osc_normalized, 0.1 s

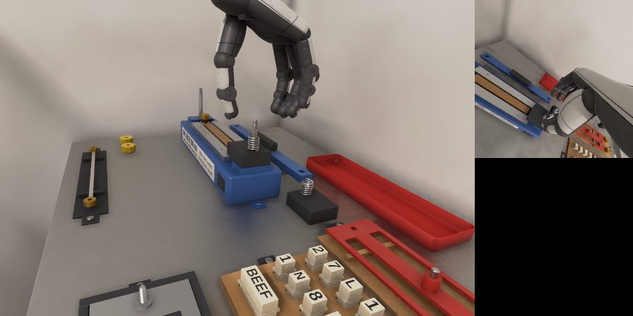R 635 -90 162, 1 -1 -100, 95 -30 1, 68, tips 21 21 177, 30 111 178, 5 111 178, -18 112 173, -39 115 155. Base. Camera 270 -430 266, 64 67 -38, 73 -68 5

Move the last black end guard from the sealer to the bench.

[-0.009, 0.022, -0.098, 0.000, 0.000, 0.000, -0.01, 0.000, 0.000, 0.000, 0.000, 0.000, 0.000, 0.000, 0.000, 0.000, 0.000, 0.000, 0.000, 0.000, 0.000, 0.000, 0.000, 0.000, 0.000]
